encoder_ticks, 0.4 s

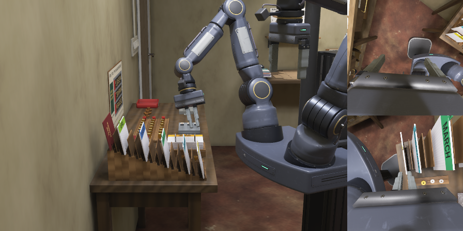R joints 7 8 -1 124 8 50 -74, 335 -183 171, -1 44 -90, 87 -44 -22, 13. L joints 19 -10 18 84 -17 105 -6, 303 326 444, 0 0 -100, 0 -100 0, 110. Torso joints 567. Base. Camera 981 1258 619, -35 -90 -25, -93 37 -1
2132,2141,2042,3458,2135,2612,1210,13,2263,1929,2255,3004,1850,3242,1983,110,567,0,0,2048

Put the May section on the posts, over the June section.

2089,2239,2065,3488,2089,2481,1256,13,2263,1928,2254,3004,1850,3242,1983,110,567,0,0,2048
